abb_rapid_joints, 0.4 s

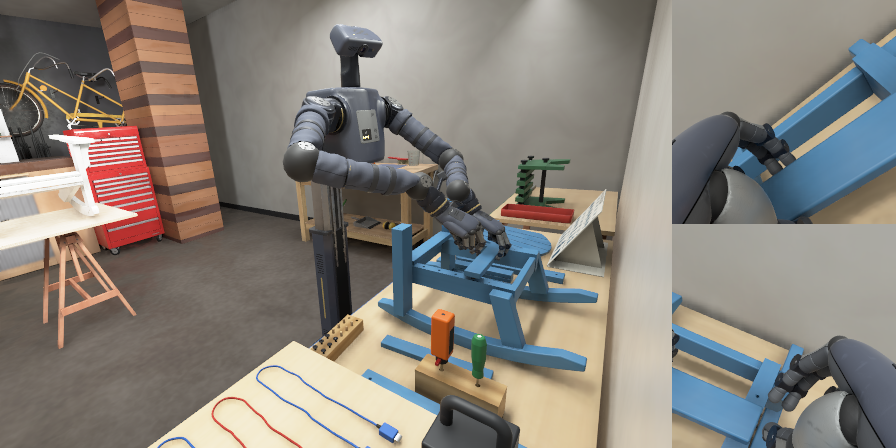R joints 59 55 -86 105 37 -41 78, 547 -178 306, 1 34 -94, 100 -2 0, 16, tips 15 31 124, 24 62 125, 7 63 125, -10 40 66, -22 40 59. L joints 51 13 -83 81 14 -70 76, 563 -11 227, 4 2 -100, -100 2 -4, 45, tips 15 -15 125, 24 -75 126, 7 -75 125, -10 -42 59, -22 -40 53. Torso joints 880. Base. Camera 817 -1048 664, -62 73 -30, 77 63 -7
T_ROB_R: MoveAbsJ [58.9,54.7,-86.0,105.2,36.5,-41.1,78.0], vmax, fine, tool0;
T_ROB_R: g_MoveTo 16.2;
T_ROB_R: Set_thumb [15.1,31.2,124.4];
T_ROB_R: Set_index [23.6,62.1,125.0];
T_ROB_R: Set_middle [6.6,62.7,124.8];
T_ROB_R: Set_ring [-9.6,40.0,65.7];
T_ROB_R: Set_little [-21.6,39.6,59.0];
T_ROB_L: MoveAbsJ [50.6,13.2,-83.0,80.8,13.9,-69.5,76.4], vmax, fine, tool0;
T_ROB_L: g_MoveTo 44.6;
T_ROB_L: Set_thumb [15.3,-15.4,124.7];
T_ROB_L: Set_index [23.9,-75.0,125.7];
T_ROB_L: Set_middle [6.8,-74.9,125.4];
T_ROB_L: Set_ring [-10.1,-41.8,58.5];
T_ROB_L: Set_little [-21.8,-40.3,52.9];
Set_torso [880.4];
Set_base [0.0,0.0,0.0];

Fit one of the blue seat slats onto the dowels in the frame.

T_ROB_R: g_MoveTo 16.1;
T_ROB_R: Set_thumb [15.8,30.9,124.5];
T_ROB_R: Set_middle [6.6,62.7,124.7];
T_ROB_R: Set_ring [-9.7,40.0,65.8];
T_ROB_R: Set_little [-21.4,39.6,58.4];
T_ROB_L: MoveAbsJ [50.5,13.2,-83.0,80.8,13.8,-69.5,76.4], vmax, fine, tool0;
T_ROB_L: g_MoveTo 53.7;
T_ROB_L: Set_thumb [15.3,-11.9,124.7];
T_ROB_L: Set_index [23.9,-80.4,125.6];
T_ROB_L: Set_middle [6.9,-80.8,125.5];
T_ROB_L: Set_ring [-10.1,-41.8,60.3];
T_ROB_L: Set_little [-21.8,-40.3,55.2];
